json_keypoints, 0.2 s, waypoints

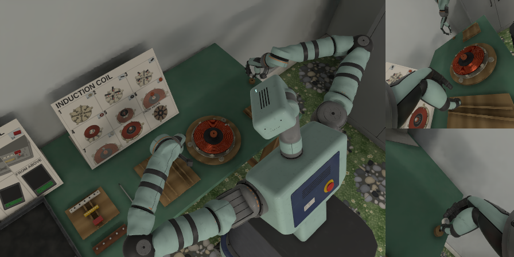R 536 -269 835, 0 0 -100, 100 0 0, 12, tips 12 27 104, 20 51 105, 6 52 105. L 427 213 878, -1 0 -100, -57 82 0, 15, tips 13 -20 105, 12 -59 105, 6 -37 62. Base. Camera -51 561 1960, 41 -35 -84, -65 -76 0
{"right": {"points": [535.3, -269.6, 955.3, 519.5, -269.5, 835.3, 551.6, -269.5, 835.3], "thumb": [12.3, 27.0, 104.2], "index": [19.7, 51.4, 105.2], "middle": [5.6, 52.1, 104.9]}, "left": {"points": [427.7, 213.0, 998.1, 416.9, 227.3, 878.1, 436.8, 198.4, 878.0], "thumb": [12.8, -20.1, 104.5], "index": [12.3, -59.1, 105.1], "middle": [5.6, -36.6, 62.2]}, "base": [0.0, 0.0, 0.000]}

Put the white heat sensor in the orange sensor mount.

{"right": {"points": [520.6, -223.9, 964.2, 510.7, -223.8, 844.2, 530.7, -224.0, 844.2], "thumb": [12.6, 30.7, 103.4], "index": [19.3, 49.2, 104.7], "middle": [5.5, 50.5, 104.6]}, "left": {"points": [427.5, 213.9, 997.8, 417.1, 227.3, 877.8, 437.1, 198.5, 877.9], "thumb": [12.9, -20.1, 104.6], "index": [12.3, -59.5, 105.5], "middle": [5.6, -36.6, 61.7]}, "base": [0.4, 0.4, -0.001]}
